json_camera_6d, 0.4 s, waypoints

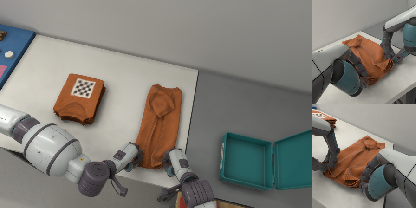R 45 250 969, -32 34 88, 5 -93 37, 0, tips 23 52 149, 30 71 153, 6 71 151. L -81 236 962, 24 42 87, -39 87 -31, 0, tips 23 -53 149, 30 -72 153, 6 -71 152. Base. Camera 986, 7 -47 -88
{"right": {"position": [0.045, 0.250, 0.969], "rotation": [-0.945, -0.164, -0.282, 0.050, -0.927, 0.373], "gripper": 0.000, "thumb": [0.023, 0.052, 0.149], "index": [0.030, 0.071, 0.153], "middle": [0.006, 0.071, 0.151]}, "left": {"position": [-0.081, 0.236, 0.962], "rotation": [0.890, 0.265, -0.371, -0.389, 0.866, -0.314], "gripper": 0.000, "thumb": [0.023, -0.053, 0.149], "index": [0.030, -0.072, 0.153], "middle": [0.006, -0.071, 0.152]}, "base": [0.000, 0.000, 0.000]}

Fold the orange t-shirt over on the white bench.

{"right": {"position": [0.046, 0.248, 0.974], "rotation": [-0.944, -0.168, -0.283, 0.051, -0.924, 0.378], "gripper": 0.000, "thumb": [0.024, 0.065, 0.145], "index": [0.029, 0.058, 0.149], "middle": [0.006, 0.068, 0.152]}, "left": {"position": [-0.079, 0.233, 0.965], "rotation": [0.890, 0.265, -0.371, -0.389, 0.866, -0.314], "gripper": 0.000, "thumb": [0.024, -0.066, 0.144], "index": [0.029, -0.059, 0.149], "middle": [0.006, -0.067, 0.151]}, "base": [0.000, 0.000, 0.000]}
